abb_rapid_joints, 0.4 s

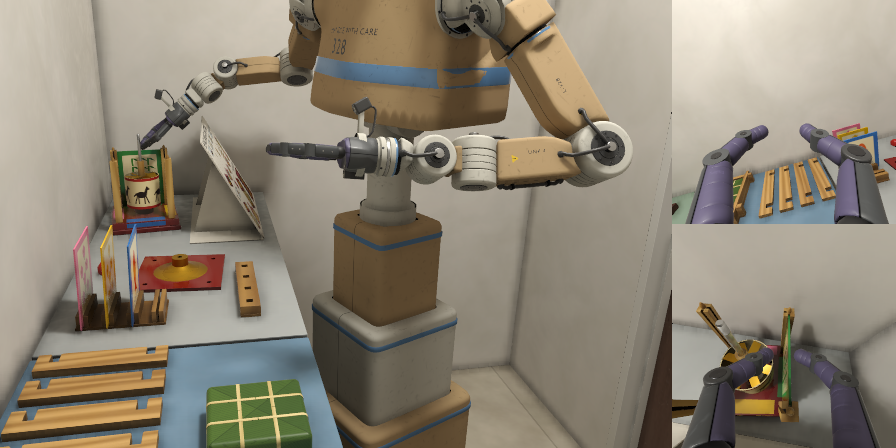R joints -35 48 43 86 -38 -11 143, 323 -693 995, 73 -23 -64, -27 -96 3, 23, tips 0 -20 146, 0 20 147. L joints -23 36 -10 128 2 -1 103, 405 223 1155, 89 -45 8, -42 -88 -25, 36, tips 0 26 145, 0 -26 147. Torso joints 656. Base. Camera 831 999 1341, -54 -78 -32, -83 56 2
T_ROB_R: MoveAbsJ [-34.7,48.0,43.2,85.8,-38.3,-10.7,142.9], vmax, fine, tool0;
T_ROB_R: g_MoveTo 23.3;
T_ROB_R: Set_thumb [0.0,-20.4,145.9];
T_ROB_R: Set_index [0.0,19.5,146.5];
T_ROB_L: MoveAbsJ [-23.4,35.8,-10.4,128.3,1.9,-0.5,102.8], vmax, fine, tool0;
T_ROB_L: g_MoveTo 35.9;
T_ROB_L: Set_thumb [0.0,26.4,145.5];
T_ROB_L: Set_index [0.0,-26.1,146.5];
Set_torso [655.6];
Set_base [0.0,0.0,0.0];

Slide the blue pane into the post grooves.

T_ROB_R: MoveAbsJ [-43.0,47.0,50.2,104.9,-46.6,-13.0,150.0], vmax, fine, tool0;
T_ROB_R: g_MoveTo 23.8;
T_ROB_R: Set_thumb [0.0,-20.5,145.8];
T_ROB_R: Set_index [0.0,19.6,146.6];
T_ROB_L: MoveAbsJ [-23.4,35.6,-10.5,128.1,1.9,-0.4,102.6], vmax, fine, tool0;
T_ROB_L: Set_thumb [0.0,26.3,145.5];
T_ROB_L: Set_index [0.0,-26.3,146.5];
Set_torso [656.9];
